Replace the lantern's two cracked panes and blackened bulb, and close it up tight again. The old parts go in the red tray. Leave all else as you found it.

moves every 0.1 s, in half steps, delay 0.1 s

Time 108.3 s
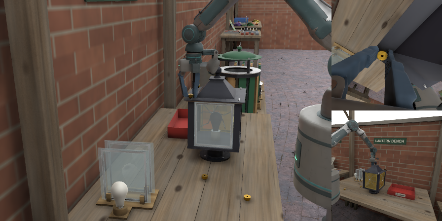C517 R526602616501600499595500530022e588479574

R499498502502452501500
hold
hold
R501498498502506501500
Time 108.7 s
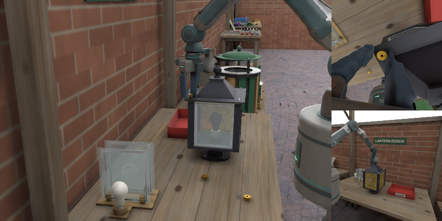C517 R525602617500600500577500564033e588479574

R505498497500530500500
R509496495500560500500
R510496490500590500500
R507496483500612500500
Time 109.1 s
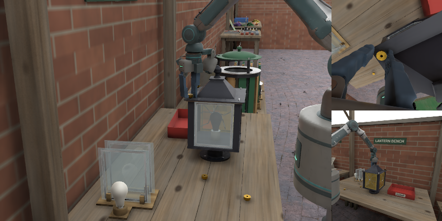C517 R526602617500600500591500541033e589478574

R502498482500622500500
R498498482500624500500
R496498484498624500500
R493498485498626501500
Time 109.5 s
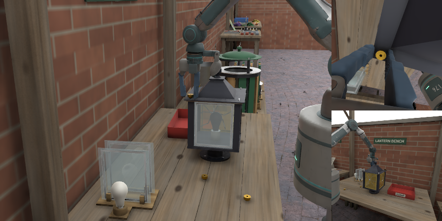C517 R526602613501600500591500459033e588478572

R490498487498626501500
R488498490500624500500
R486498493500624500500
R484498496499624502500
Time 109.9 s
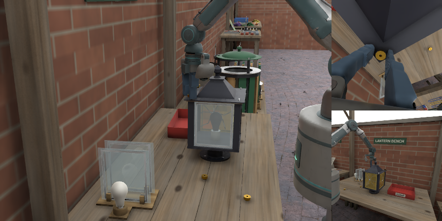C517 R524602612501600500527500404033e587479571

R486496500500624502500
R488496503498624500500
R489496505498624501500
R491498509500626500500
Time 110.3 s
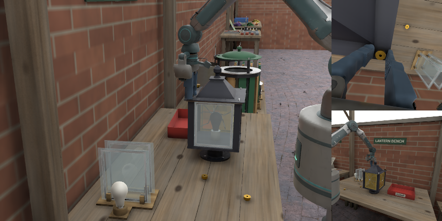C517 R521602612500600499444500417033e585480572

R495498512500626500500
R498498513500624500500
R498496514499624502500
R502496513500624502500
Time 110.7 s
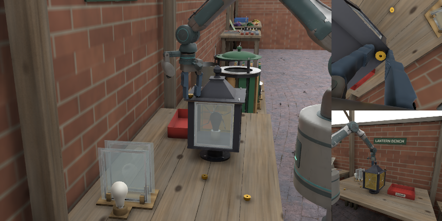C517 R520602615500600500400500490033e585482573

R506498512500624500500
R509498512500624500500
R512498510500624500500
R516496508500624500500
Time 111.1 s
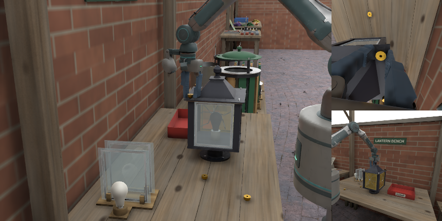C517 R520602618500600500429500570033e585482575

R517496504500624500500
R516496499500622500500
R514498495500606500500
R510498492500582500487
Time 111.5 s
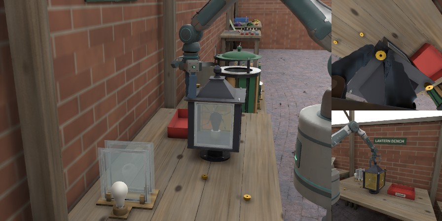C517 R523602619500600500506500600033e587480575

R505498493500548500500
R502498493
hold
hold
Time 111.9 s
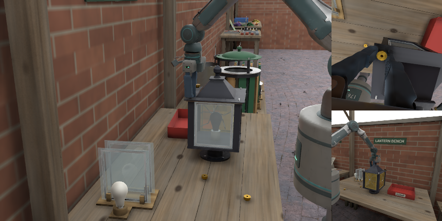C517 R524602618500600500535500594024e587480574

R501498497500500500495
hold
hold
R499498496500470500500
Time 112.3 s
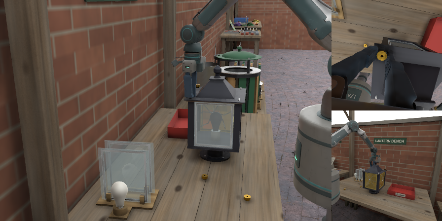C517 R524602618500600500535500594024e587480574

R495498498500438500500
R493498496500406500500
R489498496500388500500
R488498492500378500500
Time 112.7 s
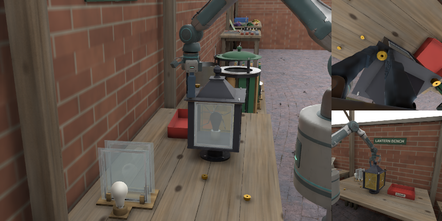C517 R523602618500600500477500597023e586481575

R490496491500376500500
R490496489499376502500
R493496487500376500500
R494496484501376502500
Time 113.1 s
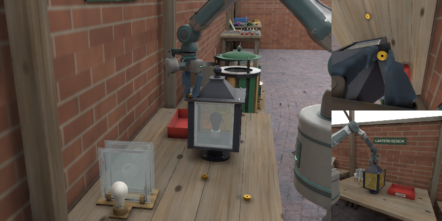C517 R521602617500600500411500546023e585481574

R498496483501376502500
R502496483500376500500
R503496482500376500500
R507496483500376500500
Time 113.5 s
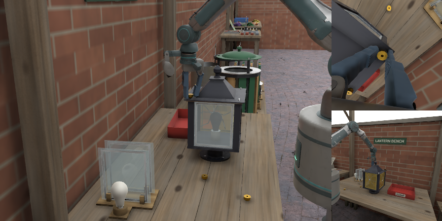C517 R520602614500600500408500461022e586480573

R511496485500376500500
R512496486501376498500
R515496489501376499500
R514496492502374499500
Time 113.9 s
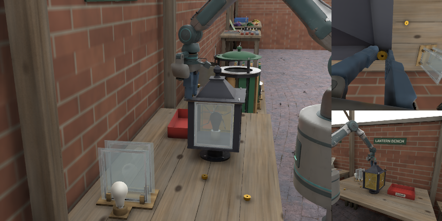C517 R522602613499600500470500404023e587479572

R515496495501376497500
R516496499502376498500
R514496502502376498500
R513496505503374499500
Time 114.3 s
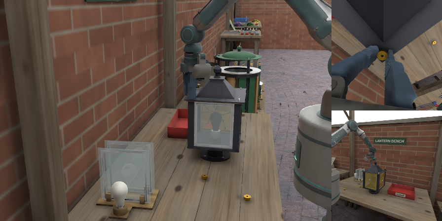C517 R524602613500600499545500411023e587478572

R512496508503376499500
R508496509503376500500
R506496510503376501500
R504496511503374501500
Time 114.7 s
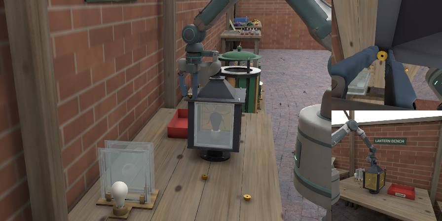C517 R526602614500600499597500477023e588478573

R501496510502378502500
R499496508502396500500
R498496506502418501510
R498496504502452501500
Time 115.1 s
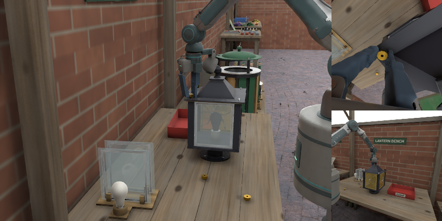C517 R526602617501600499582500558023e588479574

hold
R500496497502498501500
R501498496502506501500
R507498495502530501500
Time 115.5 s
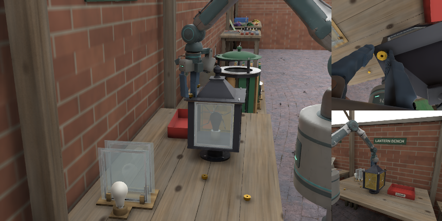C517 R525602617500600500577500564033e588479574

R509498495500558500500
R510496490500590500500
R506498485498612499500
R502498482498622499500
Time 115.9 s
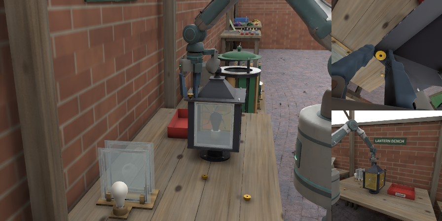C517 R527602616500600500599500512033e589478573

R498498482500624500500
R496498482500626500500
R495498485498626501500
R490498487498624501500
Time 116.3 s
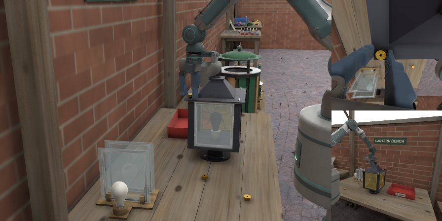C517 R526602612500600500573500431033e588478572

R488496490500624500500
R486496493500624500500
R486498497499624502500
R486498500500624502500
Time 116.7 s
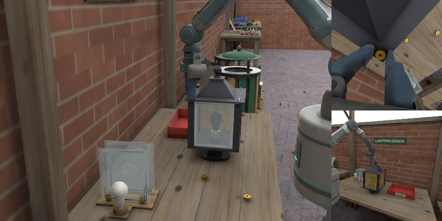C517 R523602611500600500506500400033e587478571

R488498503498626500500
R490496507498626501500
R490496510498624501500
R494498511500624500500
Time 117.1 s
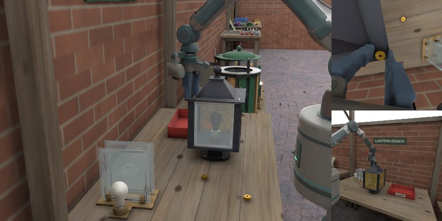C517 R520602613500600499420500440033e585480572

R496498512500624500500
R501498513500624500500
R503496515500624502500
R506496514500624500500
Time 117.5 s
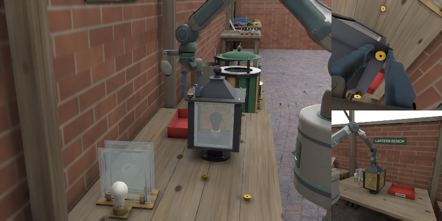C517 R520602616500600499403500523033e585482574

R509496512500624500500
R511498508500624500500
R515498506500626500500
R517496504500626500500
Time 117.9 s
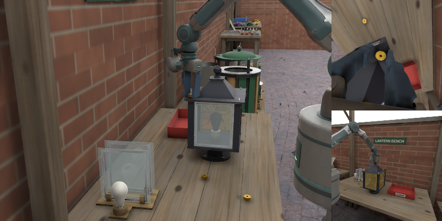C517 R521602618500600500455500589033e586481575

R517496502500622500500
R514498495500604500500
R510498492500582500487
R505498491500548500500
